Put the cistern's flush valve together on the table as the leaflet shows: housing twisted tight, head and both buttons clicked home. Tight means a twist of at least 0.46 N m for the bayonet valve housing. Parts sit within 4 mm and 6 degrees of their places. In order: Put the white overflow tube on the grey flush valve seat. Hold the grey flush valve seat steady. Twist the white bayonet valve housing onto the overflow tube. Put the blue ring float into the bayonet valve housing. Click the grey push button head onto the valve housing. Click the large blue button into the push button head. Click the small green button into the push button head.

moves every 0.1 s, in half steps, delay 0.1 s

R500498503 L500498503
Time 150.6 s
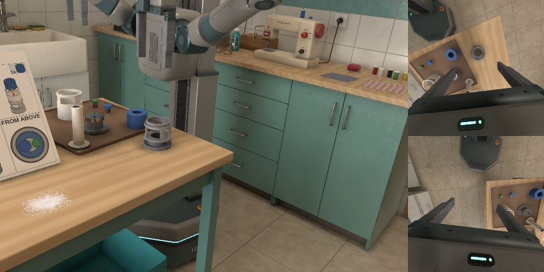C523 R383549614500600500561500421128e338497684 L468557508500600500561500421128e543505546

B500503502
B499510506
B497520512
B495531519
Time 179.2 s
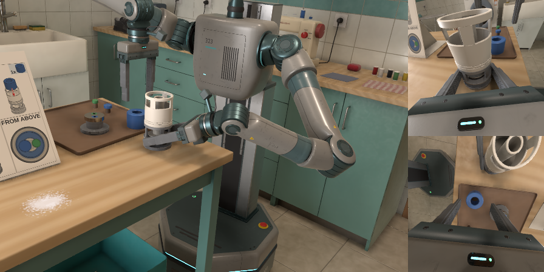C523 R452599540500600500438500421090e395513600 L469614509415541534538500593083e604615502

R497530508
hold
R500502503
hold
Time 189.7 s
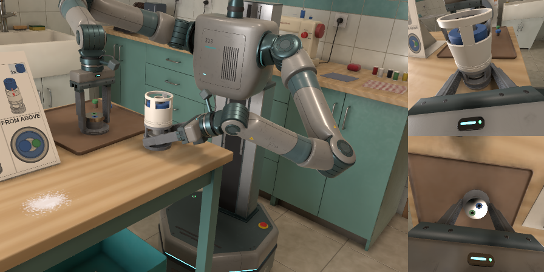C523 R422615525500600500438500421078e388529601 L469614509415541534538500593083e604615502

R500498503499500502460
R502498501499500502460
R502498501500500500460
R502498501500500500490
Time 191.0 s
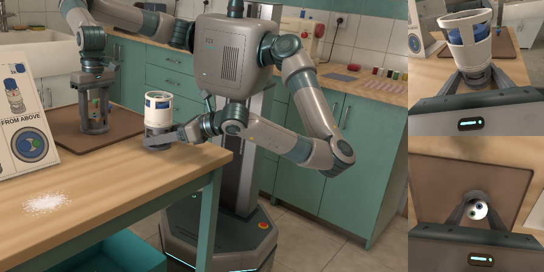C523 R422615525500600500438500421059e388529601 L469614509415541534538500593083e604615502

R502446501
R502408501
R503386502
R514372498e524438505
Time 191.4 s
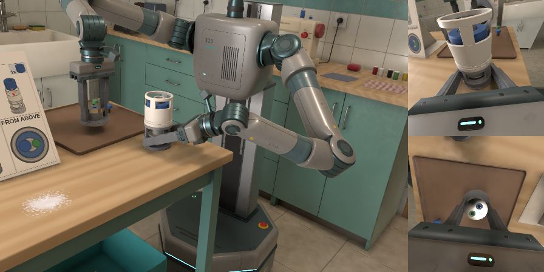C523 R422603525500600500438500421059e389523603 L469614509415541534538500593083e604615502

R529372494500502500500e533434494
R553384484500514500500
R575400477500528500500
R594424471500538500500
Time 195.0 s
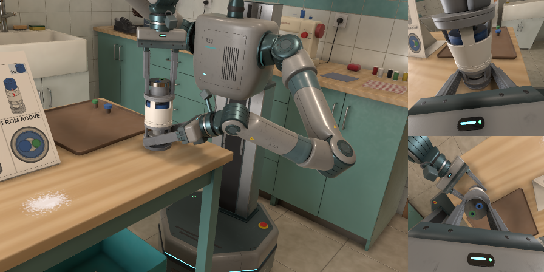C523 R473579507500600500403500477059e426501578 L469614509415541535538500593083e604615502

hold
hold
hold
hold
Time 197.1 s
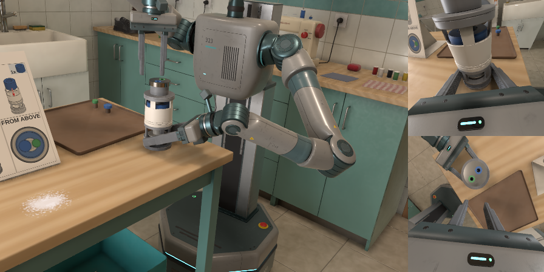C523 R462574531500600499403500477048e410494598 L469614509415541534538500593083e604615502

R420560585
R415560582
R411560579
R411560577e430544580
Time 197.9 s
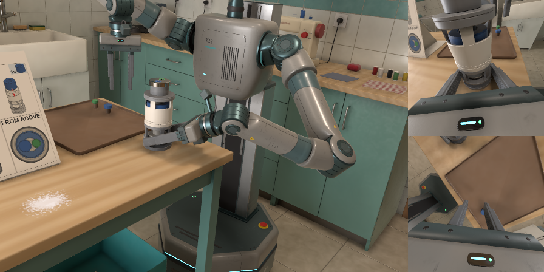C523 R432595558500600500403500477048e386508627 L469614509415541534538500593083e604615502

R422562567
R445560549
R469554530
R488536513
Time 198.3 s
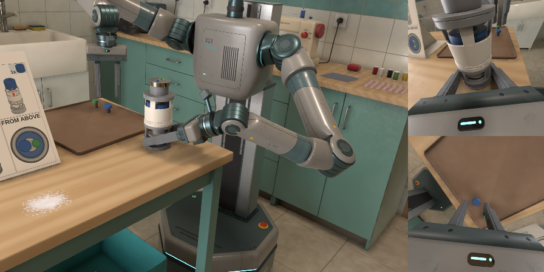C523 R421606567501600500403501477048e379517638 L469614509415541534538500593083e604615502

R497516505
hold
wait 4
R501498498
hold
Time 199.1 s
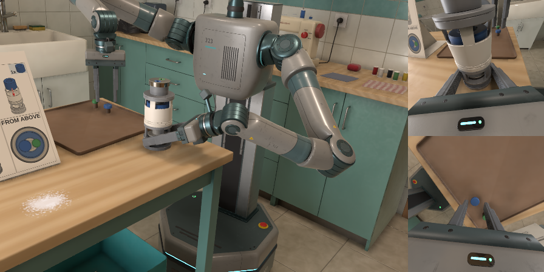C523 R421608567500600500403500477048e379518637 L469614509415541534538500593083e604615502

hold
R502498501
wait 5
R504510501
R509520501
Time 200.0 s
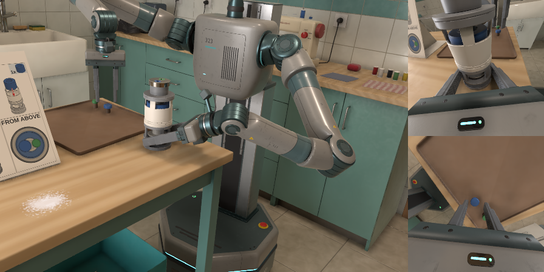C523 R421608567500600500403500477048e379518637 L469614509415541534538500593083e604615502

R509528501
R507528500
R504520501
hold
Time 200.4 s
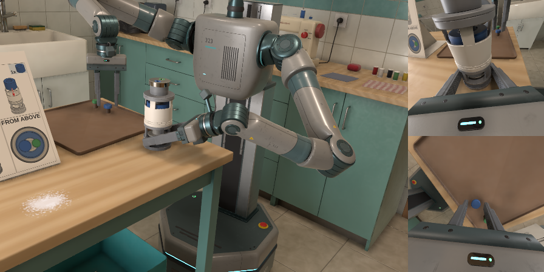C523 R422613567500600500403500477048e378520635 L469614509415541534538500593083e604615502

hold
R500498503499500502460
R500498503499500502460
R502498501500500500460
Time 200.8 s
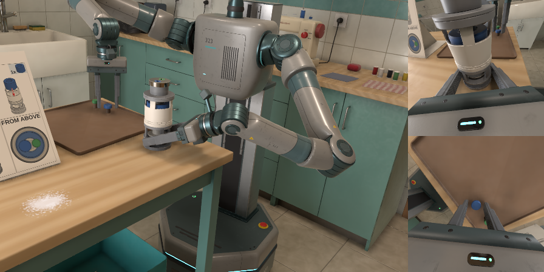C523 R422614567500600500403500477028e378520635 L469614509415541534538500593083e604615502

R502498501500500500490
R502498501500500500490
R502498501500500500490
hold
hold
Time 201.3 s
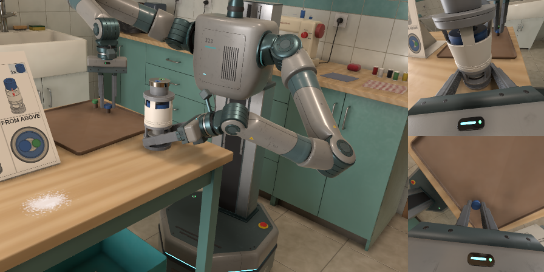C523 R422613567500600500403500477028e378520635 L469614509415541534538500593083e604615502

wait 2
R500472503e505484506
R502444501e509470511
R509410491e517454507
R521390478500502500500e525444493
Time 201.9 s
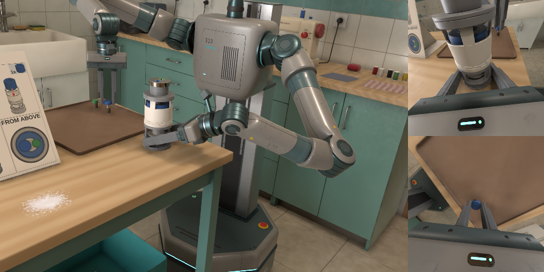C523 R422604566500600500403500477028e380516637 L469614509415541534538500593083e604615502

R540388455500510500500e538434463
R556400435500518500500
R568416418500524500500
R578428408500526500500
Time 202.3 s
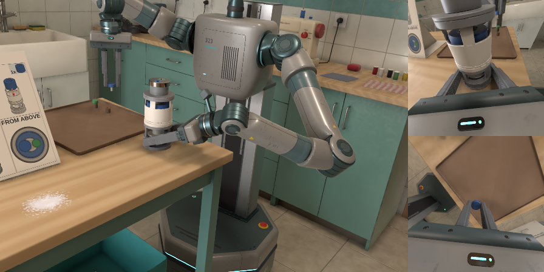C523 R430588556500600500401500486028e387505628 L469614509415541534538500593083e604615502

R580436405500526500500e572448399
R581438403498526499500e576452400
R581438403498526499500e580456405
R581438403497526500500
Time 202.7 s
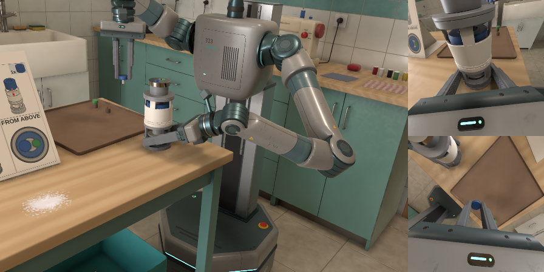C523 R445576537500600501400500504028e400496611 L469614509415541534538500593083e604615502

R580440405497526500500
R580440405497528500500
R580438405498528499500
R580440405498526499500
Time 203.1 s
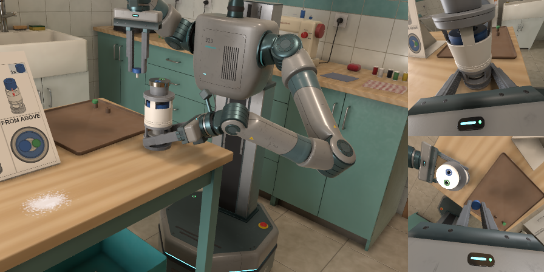C523 R459566520500600500402500520028e415491596 L469614509415541534538500593083e604615502

R580446405497526500500
R577460410497524500500e603498424
R558490433
R532520462499508502500
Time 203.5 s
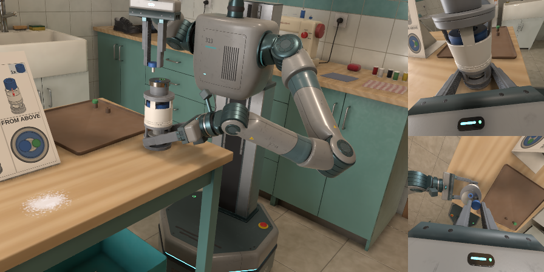C523 R472561506500600500405500532028e432490583 L469614509415541534538500593083e604615502

R512526487
R501516498
R499504502498500499500
R500500503
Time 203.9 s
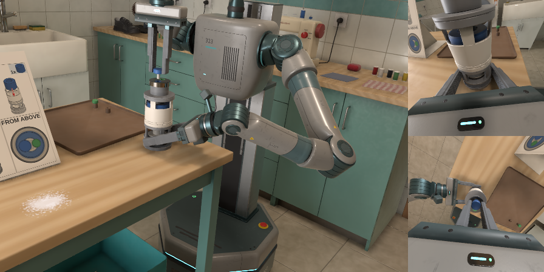C523 R472564504499600500406500533028e434491581 L469614509415541534538500593083e604615502

hold
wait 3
R497498505
hold
R497498505
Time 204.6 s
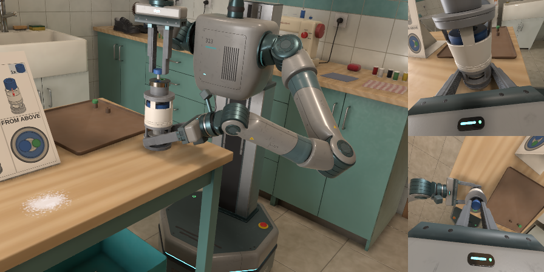C523 R472564504500600500405500533028e434491581 L469614509415541534538500593083e604615502

hold
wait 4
R500502503
R500504503
R500508503
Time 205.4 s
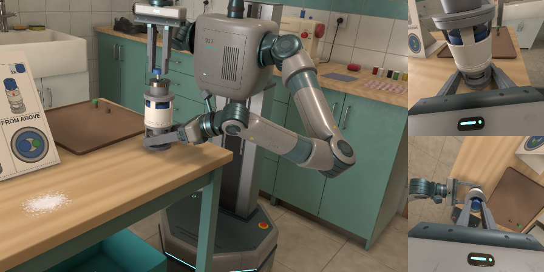C523 R472564504500600500405500533028e433491581 L469614509415541534538500593083e604615502

R500508503
R499510504
R499510504
R499508504
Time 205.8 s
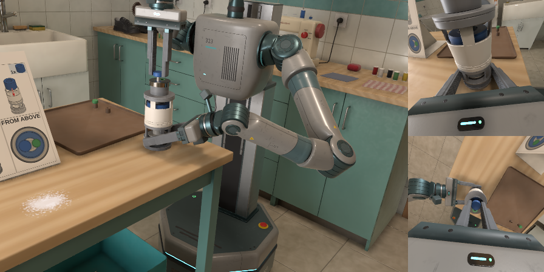C523 R472566505500600500405500533028e433492580 L469614509415541534538500593083e604615502

hold
hold
hold
R500506503
R500514503
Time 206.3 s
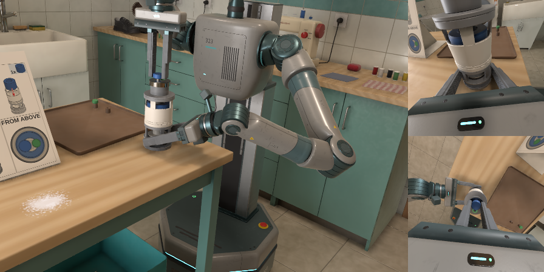C523 R472567505500600500405500533028e433492580 L469614509415541534538500593083e604615502

R499520502501500498500
R499518502
R499512504
hold
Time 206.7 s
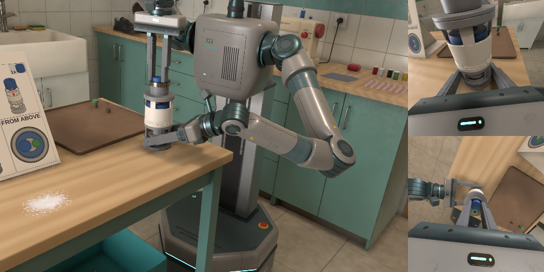C523 R472569504500600500405500533028e432493580 L469614509415541534538500593083e604615502

R500504503
R500500503
R500494503
R500488503
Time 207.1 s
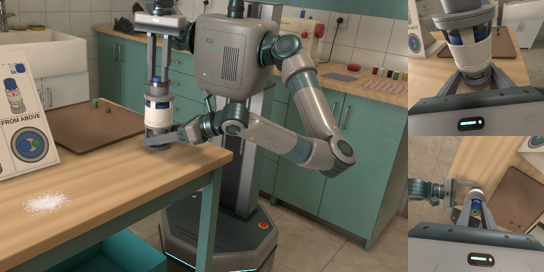C523 R472569504500600500405500533028e432493579 L469614509415541534538500593083e604615502

R500486503
hold
hold
hold
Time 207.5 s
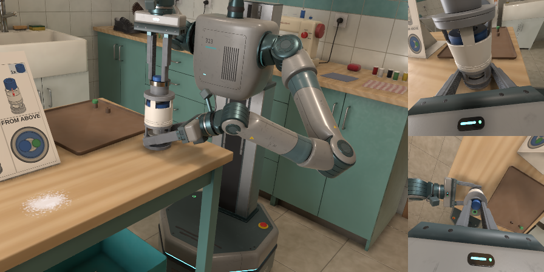C523 R472569504500600500405500533028e432493580 L469614509415541534538500593083e604615502

hold
R499496504
R499502504500500500512
hold
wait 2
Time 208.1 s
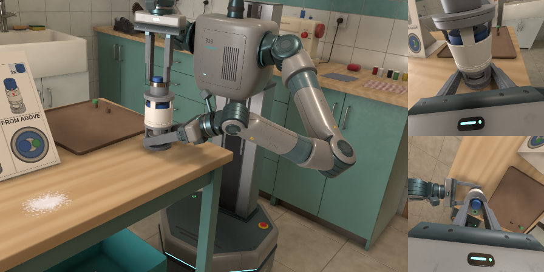C523 R472569504500600500405500533040e432493580 L469614509415541534538500593083e604615502

R500496503
R499474504
R496452509
R479452539498500499503
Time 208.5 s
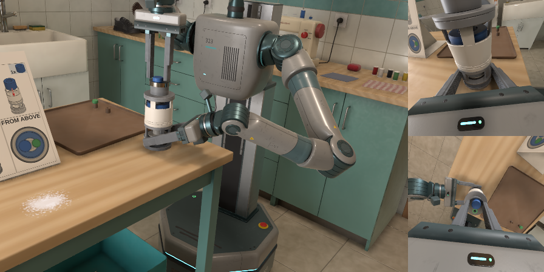C523 R472566505500600500405500533040e433492580 L469614509415541534538500593083e604615502

R459472571
R442506599e427478575
R434532610
R433548612
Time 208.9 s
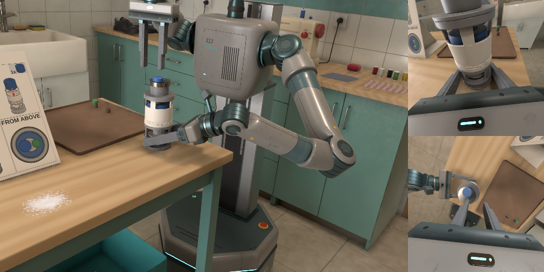C523 R464565518500600499405500533043e422488593 L469614509415541534538500593083e604615502

R433554612
R428554611
R425554609e421520586
R420554605e426524587
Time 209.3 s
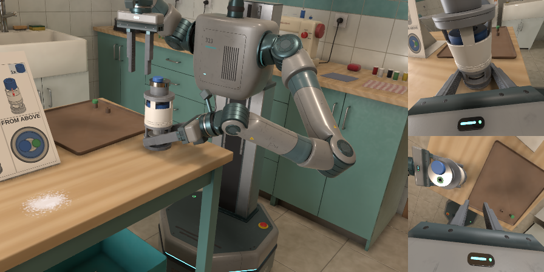C523 R452574537500600499405501533043e407489608 L469614509415541534538500593083e604615502

R416556600
R411556597
R408556594
R406554590e435550594
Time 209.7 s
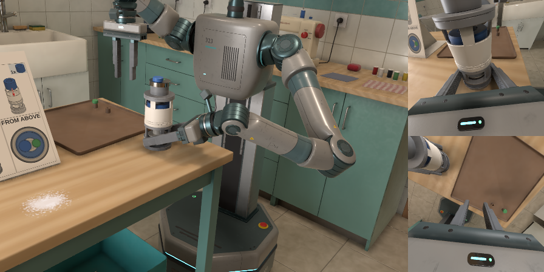C523 R434585555501600499405501532043e394496625 L469614509415541534538500593083e604615502

R403554588e441552596
R402554582e439572596
R399556580e436590597
R402562575e439606592
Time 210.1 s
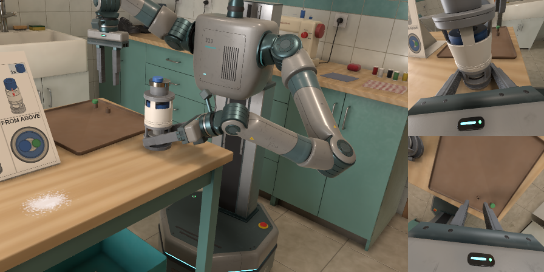C523 R417595569501600499405501532043e383507643 L469614509415541534538500593083e604615502

R412568568e449606582
R438568549
R466560527
R487540511
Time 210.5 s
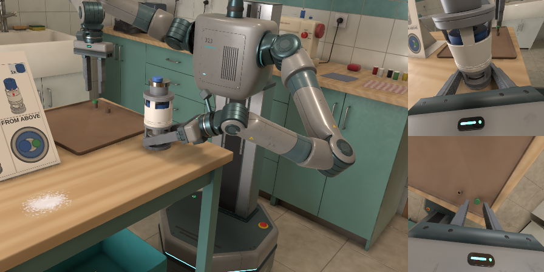C523 R407607577501600500405501533043e376523655 L469614509415541534538500593083e604615502

hold
hold
hold
hold
hold
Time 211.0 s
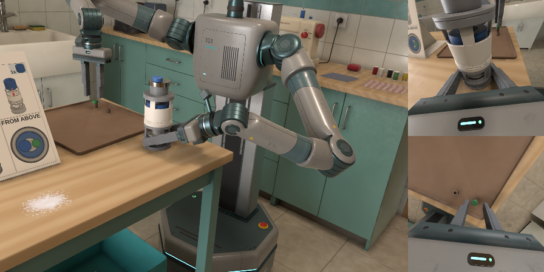C523 R407608577500600500405500533043e375524655 L469614509415541534538500593083e604615502

hold
R503498500
R504498498
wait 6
R505508503
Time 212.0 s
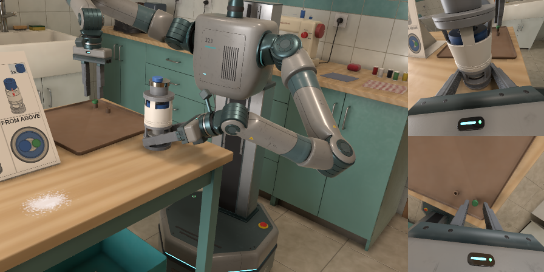C523 R407608577500600500405500533043e375524654 L469614509415541534538500593083e604615502

R508520503
R508528503
R506526502
R503518502
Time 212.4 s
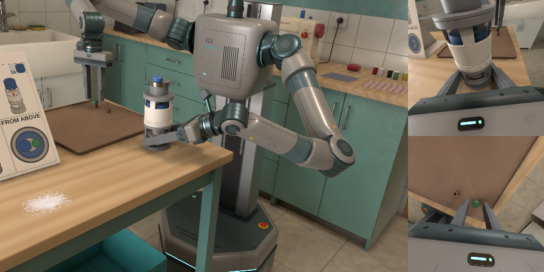C523 R408612577500600500405500533043e375526653 L469614509415541534538500593083e604615502

hold
hold
R502498501500500500460
R502498501500500500460
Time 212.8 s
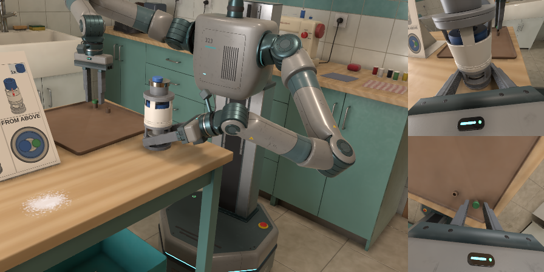C523 R408613577500600500405500533028e374526653 L469614509415541534538500593083e604615502

R502498501500500500472
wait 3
R502474501
R503446500
R511412491e515454496
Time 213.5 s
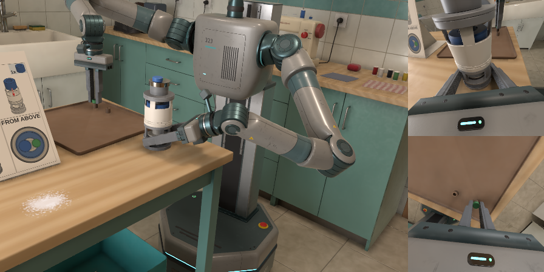C523 R408610577500600500405500533019e375525654 L469614509415541534538500593083e604615502

R524392480
R545392458502500501500
R565406440
R581428425e540432399
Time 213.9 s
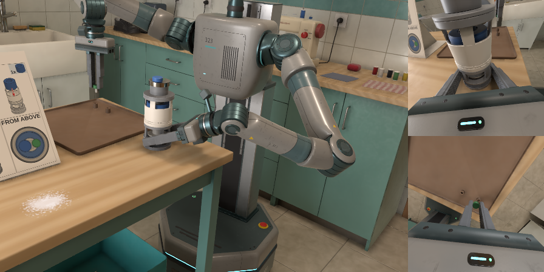C523 R414593571500600500405500533019e379514648 L469614509415541534538500593083e604615502

R589442416e546436390
R593448411e553442388
R594450410e557448389
R594452410
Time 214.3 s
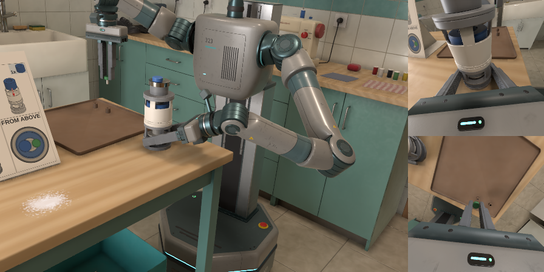C523 R429583556500600501405499533019e388503629 L469614509415541534538500593083e604615502

R593452411
R593452411
R593452411
R593454411e579470404
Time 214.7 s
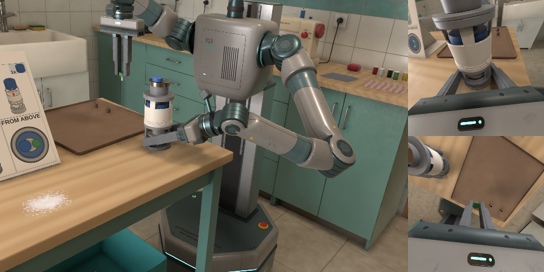C523 R443576542500600501405499533019e400497611 L469614509415541534538500593083e604615502

R593454411
R593452411
R593452411
R592454413
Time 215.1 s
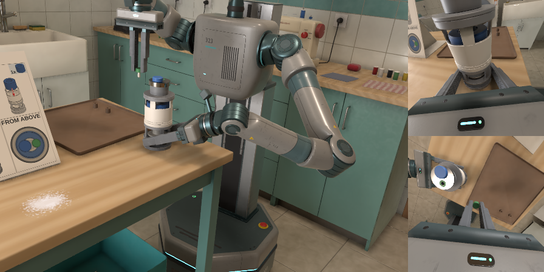C523 R461567524500600501405500533019e415492595 L469614509415541534538500593083e604615502

R585458418
R567478437
R546500459
R524510480
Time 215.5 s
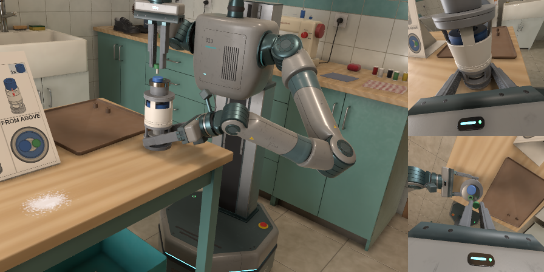C523 R473562513500600501405499533019e427492583 L469614509415541534538500593083e604615502

hold
R500500500
hold
hold
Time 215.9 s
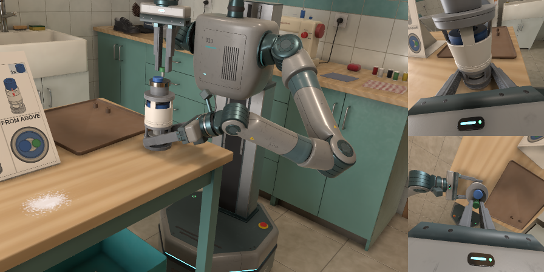C523 R475564511500600500405500533019e428493582 L469614509415541534538500593083e604615502

hold
hold
R497498505
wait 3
R499498504
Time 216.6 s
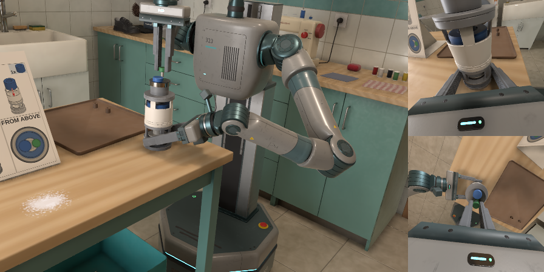C523 R474564511500600500405500533019e428493582 L469614509415541534538500593083e604615502

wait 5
R499502502
R499506502
R499508502
R499510504
R499510504
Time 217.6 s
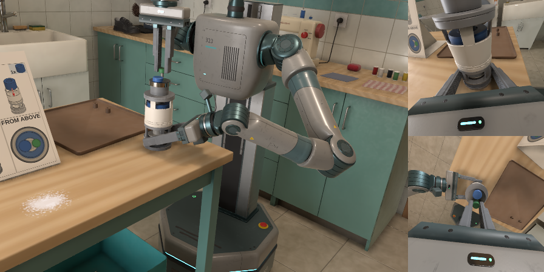C523 R474565511500600500405500533019e428493582 L469614509415541534538500593083e604615502

R499512504
hold
hold
hold
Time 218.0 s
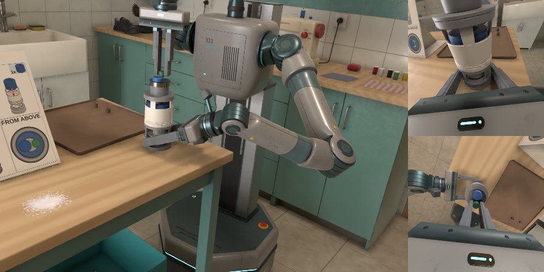C523 R474567511500600500405500533019e427494582 L469614509415541534538500593083e604615502

hold
R500506503
R500514503
R499520502e501506496
R498518503e500506497
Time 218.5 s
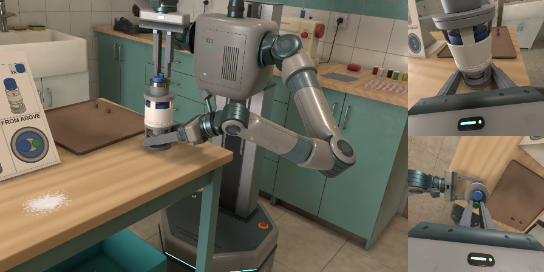C523 R474569511500600500405500533019e427495582 L469614509415541534538500593083e604615502

R499512504
R499510504
R499506504500500500500
R499500504
R499494504
R499488504
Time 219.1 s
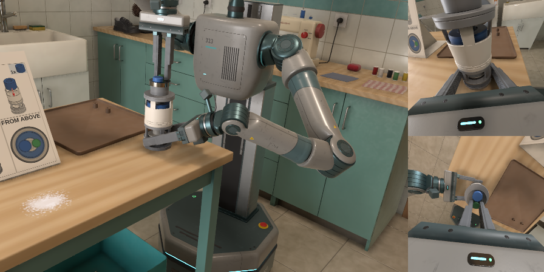C523 R474569511500600500406500533019e427494582 L469614509415541534538500593083e604615502

hold
hold
hold
hold
